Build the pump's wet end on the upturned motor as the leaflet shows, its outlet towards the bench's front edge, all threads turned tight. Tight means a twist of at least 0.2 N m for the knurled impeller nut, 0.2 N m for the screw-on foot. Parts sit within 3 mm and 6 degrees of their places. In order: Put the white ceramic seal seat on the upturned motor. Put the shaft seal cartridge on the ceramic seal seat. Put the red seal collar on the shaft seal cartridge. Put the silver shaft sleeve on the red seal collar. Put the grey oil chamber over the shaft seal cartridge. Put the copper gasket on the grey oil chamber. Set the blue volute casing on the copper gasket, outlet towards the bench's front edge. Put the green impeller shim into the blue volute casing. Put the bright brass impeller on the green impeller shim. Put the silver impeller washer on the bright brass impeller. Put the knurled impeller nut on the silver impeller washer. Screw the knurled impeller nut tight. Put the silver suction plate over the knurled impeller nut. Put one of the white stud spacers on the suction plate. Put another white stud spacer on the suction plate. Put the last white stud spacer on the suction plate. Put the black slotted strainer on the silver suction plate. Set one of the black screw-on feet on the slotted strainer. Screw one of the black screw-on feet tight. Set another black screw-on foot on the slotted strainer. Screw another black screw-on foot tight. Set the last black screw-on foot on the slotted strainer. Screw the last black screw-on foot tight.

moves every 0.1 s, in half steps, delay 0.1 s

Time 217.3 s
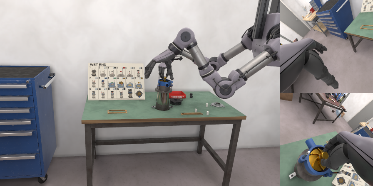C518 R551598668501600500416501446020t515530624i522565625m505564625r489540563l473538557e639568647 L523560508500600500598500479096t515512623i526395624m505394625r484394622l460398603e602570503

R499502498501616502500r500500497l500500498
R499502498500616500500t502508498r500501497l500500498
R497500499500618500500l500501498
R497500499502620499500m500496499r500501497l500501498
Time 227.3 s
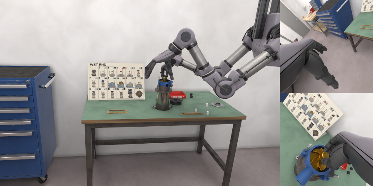C518 R551598667500600500462500592017t513532623i522564625m505562625r488542556l472539551e633576616 L524560508500600500598500479096t515512623i526395624m505394625r484394622l460398603e602570503

R497498504500516500500t510540479r500501500l500501499
hold
R499498503
R499498503500506500500t513540478
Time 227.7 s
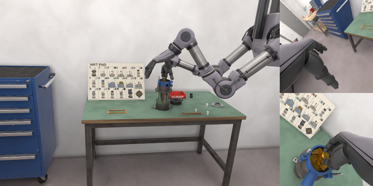C518 R551598667500600500477500597017t510532623i522563625m505563625r488543556l472540551e630574615 L524560508500600500598500479096t515512623i526395624m505394625r484394622l460398603e602570503

R499498503500530500500
R499498503500552500500
R497498504501544502500
hold
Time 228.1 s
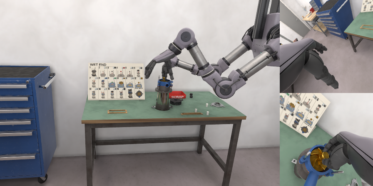C518 R551598667500600500495500600016t510532623i522563625m505563625r488543556l472540550e626571615 L524560508500600500598500479096t515512623i526395624m505394625r484394622l460398603e602570503

R499498503
Rt515541478
R499498503500506500500
R499498503500532500500
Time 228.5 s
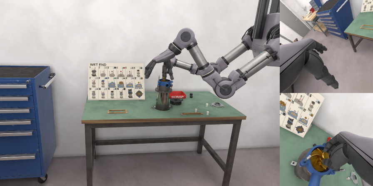C518 R551598667500600500503500600016t510531623i522563625m505563625r488543556l472540550e625570615 L524560508500600500598500479096t515512623i526395624m505394625r484394622l460398603e602570503

R499498503500554500500t516541478
R499498503500542500500
R501498502500520500500
Rt519541477
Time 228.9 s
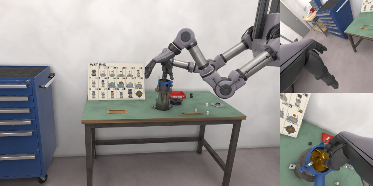C518 R551598668500600500528500596016t509531623i522563624m505562625r488543556l472540550e620564615 L524560508500600500598500479096t515512623i526395624m505394625r484394622l460398603e602570503

R496498502500502500500
R496498502500506500500
R495498503500530500500
R493498504501552502500m500483491
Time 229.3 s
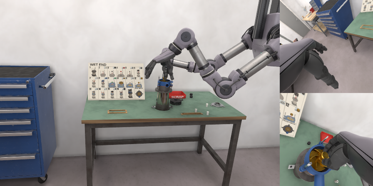C518 R552599667501600500532500595015t511531623i522564625m505560624r488543556l472540550e618562616 L524560508500600500598500479096t515512623i526395624m505394625r484394622l460398603e602570503

R491498505501542502500
Rt508539480m500485492
hold
hold
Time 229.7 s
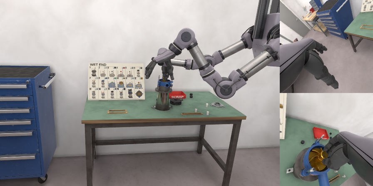C518 R552599667501600500552499585012t510533623i522564625m505557623r488543556l472540550e614557616 L524560508500600500598500479096t515512623i526395624m505394625r484394622l460398603e602570503

Rt509528488i499484494m500488494
Rt504510497i500495498m500496498
Rt501499500i500501500m500501500
Rt501499500
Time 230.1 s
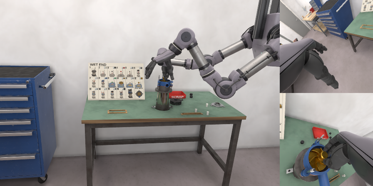C518 R552599667501600500553499585013t507533622i522564625m505558623r488543556l472540550e614557617 L524560508500600500598500479096t515512623i526395624m505394625r484394622l460398603e602570503

Rt502499500i500501500m500501500
Rt502500500i500501500
Rt502498500i500503500m500502500
Rt504494500i501506500m500508500r500499503l500499503
Rt507493501m500510500r500498506l501498505
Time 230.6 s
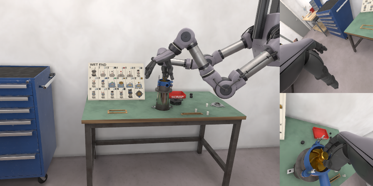C518 R552599668501600500553499585019t507530623i522566625m505560624r488543556l472540550e614556617 L524560508500600500598500479096t515512623i526395624m505394625r484394622l460398603e602570503

Rt509494502m500509501r500497507l501497506
R500498500t505498501i500500501m500504501r500498506l500498505
R500488500t501501501i500498501m500500501r500499504l500500504
R500474500l500500503
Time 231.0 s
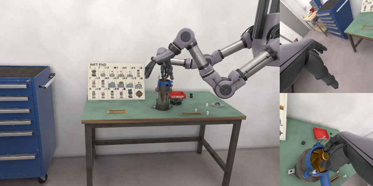C518 R551598668500600500553500585034t516523624i523571625m505571625r489540564l473537557e613556617 L524560508500600500598500479096t515512623i526395624m505394625r484394622l460398603e602570503

R500458500
R500448500r500500501
R498450501
R500458500
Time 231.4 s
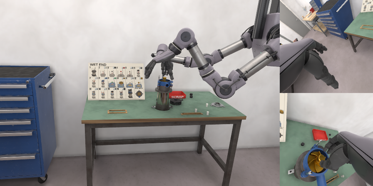C518 R551591668500600500553500585030t515524625i522569626m505570625r489540565l473537559e613555617 L524560508500600500598500479096t515512623i526395624m505394625r484394622l460398603e602570503

R500476500
hold
R500500500
hold
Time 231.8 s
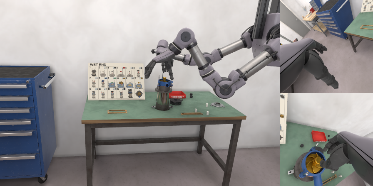C518 R551585668500600500553500585030t515524625i522569626m505570625r489540566l473537559e612554617 L524560508500600500598500479096t515512623i526395624m505394625r484394622l460398603e602570503

B501501499
B506506492
B516515480
B528526465
B537535454
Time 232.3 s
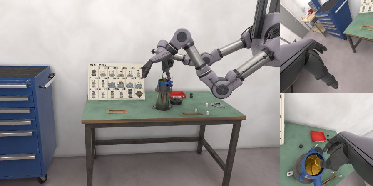C518 R551585671500600500557500582030t515524625i522569626m505570625r489540566l473537559e609554617 L516560512500600500597500475096t515512623i526395624m505394625r484394622l460398603e593570503

B543540446
B544541444
B541538447
B534532456
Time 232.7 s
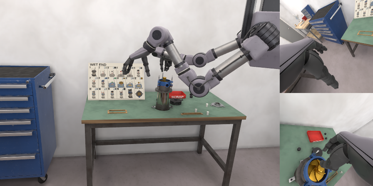C518 R550585676500600500568500574030t515524625i522569626m505570625r489540566l473537559e602554616 L493560524500600500592500462096t515512623i526395624m505394625r484394622l460398603e573570505

B525523468
B513512483
hold
hold
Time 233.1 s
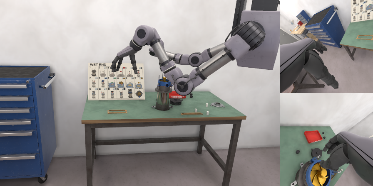C518 R550585680500600500573500568030t515524625i522569626m505570625r489540566l473537559e596554616 L481560533500600500589500454096t515512623i526395624m505394625r484394622l460398603e556570508

hold
hold
hold
hold
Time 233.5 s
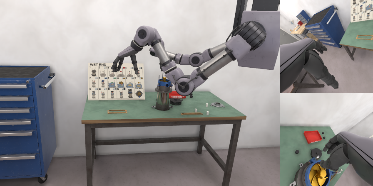C518 R551585680500600500573500568030t515524625i522569626m505570625r489540566l473537559e596554616 L482560533500600500589500455096t515512623i526395624m505394625r484394622l460398603e557570508

R523498529500492500500
R543498558500482500500t500496500i500504500m500504500
R567508577500480500500t500493500i501507500m500507500
R578522576500482500500t500490500i501510500m500510500
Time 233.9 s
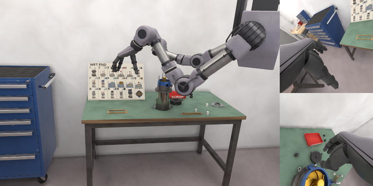C518 R556585688500600500568500574034t515523625i523571626m505572625r489540566l473537559e599556619 L482560533500600500589500455096t515512623i526395624m505394625r484394622l460398603e556570508

R587534567500486500500t500489500i501511500m500511500
R593540558t500490500i501510500m500510500
R599546548
R599550539500504500500
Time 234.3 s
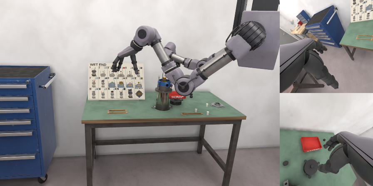C518 R577593703500600500561500579061t515509625i524585626m505585625r489540566l473537559e618568629 L482560533500600500589500455096t515512623i526395624m505394625r484394622l460398603e556570508

R602554529500510500500
R602554520500514500500
R603556510500518500500
R602556504500522500500
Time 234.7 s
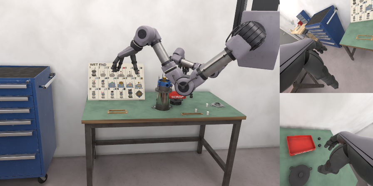C518 R595603707500600500567500574063t515508625i524586626m505586625r489540566l473537559e633574632 L482560533500600500589500455096t515512623i526395624m505394625r484394622l460398603e556570508

R601558497502524499500
R604558494500526500500
R604558486499530498500
R605556484499532498500
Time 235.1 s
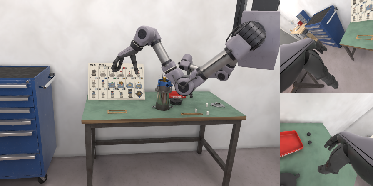C518 R616615707500600500579500561063t515508625i524586626m505586625r489540566l473537559e652578633 L482560533500600500589500455096t515512623i526395624m505394625r484394622l460398603e556570508

R600556479500532500500
R601554477500532500500
R604552473500536500500
R601550472500536500500
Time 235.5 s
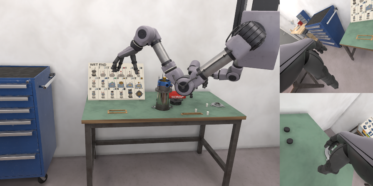C518 R638627702500600501591500541063t515508625i524586626m505586625r489540566l473537559e671579633 L482560533500600500589500455096t515512623i526395624m505394625r484394622l460398603e556570508

R601550472497536499500
R600550470497538499500
R600550470500540500500
R592550473500538500500
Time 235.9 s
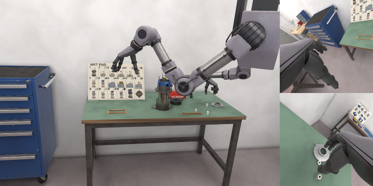C518 R659637696500600500599500515063t515508625i524586626m505586625r489540566l473537559e687574634 L482560533500600500589500455096t515512623i526395624m505394625r484394622l460398603e556570508

R571548480498534501500
R546542489498526501500
R520526496500516500500
R505510497
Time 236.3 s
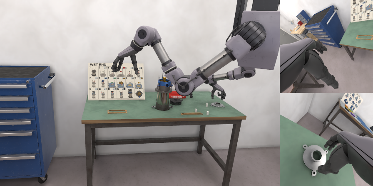C518 R672646693500600500600500493063t515508625i524586626m505586625r489540566l473537559e695571634 L482560533500600500589500455096t515512623i526395624m505394625r484394622l460398603e556570508

hold
hold
R508518511
R519536522
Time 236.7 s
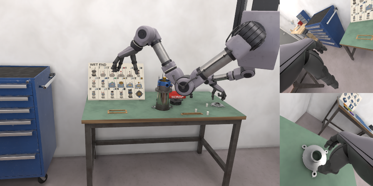C518 R673648693500600500600500492063t515508625i524586626m505586625r489540566l473537559e693572633 L482560533500600500589500455096t515512623i526395624m505394625r484394622l460398603e556570508

R517542518
R510540510500498500500
R504534503
R500524500
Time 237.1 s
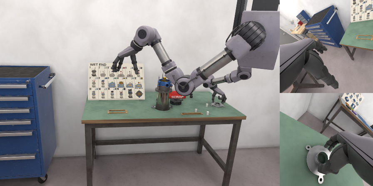C518 R675656696500600499600500493063t515508625i524586626m505586625r489540566l473537559e688575632 L482560533500600500589500455096t515512623i526395624m505394625r484394622l460398603e556570508

R500514500
hold
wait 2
R500500500
hold
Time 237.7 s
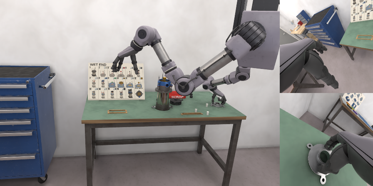C518 R675658696500600500600500493063t515508625i524586626m505586625r489540566l473537559e685577631 L482560533500600500589500455096t515512623i526395624m505394625r484394622l460398603e556570508

R501500502
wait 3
Rt500504500i500498500m500497500
Rt500505500i500497500m500495500
Ri500497500
Rt500504500i500496500m500495500
Rt500504500i500496500m500495500
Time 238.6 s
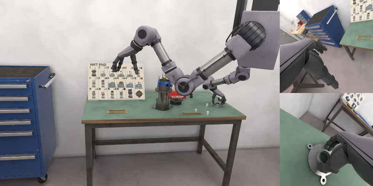C518 R675658696500600500600500493056t515512625i524584626m505582625r489540566l473537559e685577632 L482560533500600500589500455096t515512623i526395624m505394625r484394622l460398603e556570508

Ri500496500m500495500
Rt500499500i500495500m500495500
Ri499495500m500495500
Ri499494500m500495500
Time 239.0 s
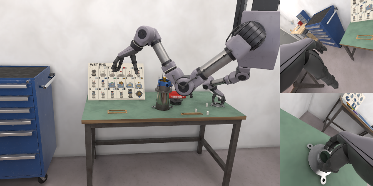C518 R675658696500600500600500493048t515514625i523578626m505576625r489540566l473537559e685577632 L482560533500600500589500455096t515512623i526395624m505394625r484394622l460398603e556570508

R500500500i499494500m500501500
Ri499494500
Ri499493500
Rt501510499i500494499m500494499r500500499l500500499
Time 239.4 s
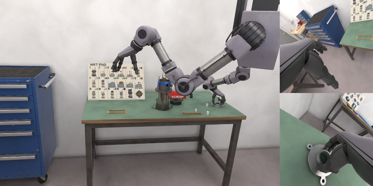C518 R675658696500600500600500493047t515512625i523573626m505575625r489540566l473537559e685576632 L482560533500600500589500455096t515512623i526395624m505394625r484394622l460398603e556570508

Rt502521497i499491498m500489498r500500497l500500498
Rt502529494i499488496m500486496l500500497
Ri499487496r500500497
Rt502529494i499484496m500487496r500500497l500500498
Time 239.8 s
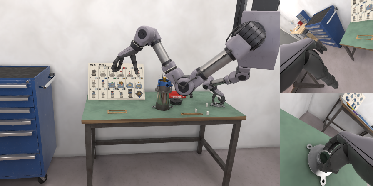C518 R675658696500600500600500493043t515514624i523572626m505572625r489540564l473537558e685576632 L482560533500600500589500455096t515512623i526395624m505394625r484394622l460398603e556570508

Rt503528494l500500498
Rr500500497l500500498
hold
Ri499485496r500501497l500501498
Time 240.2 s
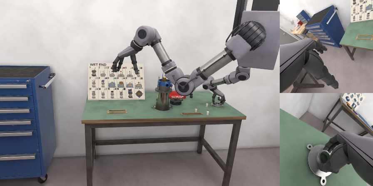C518 R675658696500600500600500493043t514514624i523571626m505572625r489540559l473537555e685576632 L482560533500600500589500455096t515512623i526395624m505394625r484394622l460398603e556570508

R500494500
R500484500
R500472500500498500500m500487496r500501498l500501498
R498464501500492500500
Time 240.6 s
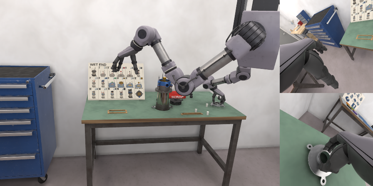C518 R675656696500600500600500493043t514514624i523571626m505572625r488541557l473538553e687576632 L482560533500600500589500455096t515512623i526395624m505394625r484394622l460398603e556570508

R493464499500482500500
R486468499500472500500
R471472497500464500500r500501500l500501499
R459472495500460500500
